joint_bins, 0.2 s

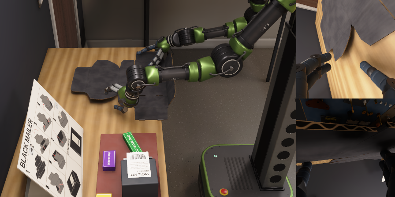R joints -2 -11 92 -52 -26 -49, 578 -190 918, 79 37 -49, -39 92 6, 126, tips 0 -76 145, 12 74 146, -12 74 147. L joints 7 28 60 13 -80 -54, 728 182 958, 57 -60 -56, -40 40 -83, 55, tips 0 37 145, 12 -35 147, -12 -35 147. Torso joints 758. Base. Camera 640 1461 1974, -4 -78 -62, -100 4 1

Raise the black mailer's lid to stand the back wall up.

128 128 128 128 128 128 255 128 128 128 128 128 128 128 128 128 125 152 81 134 154 121 111 128 128 128 128 128 128 128 128 128 128 128 128 128
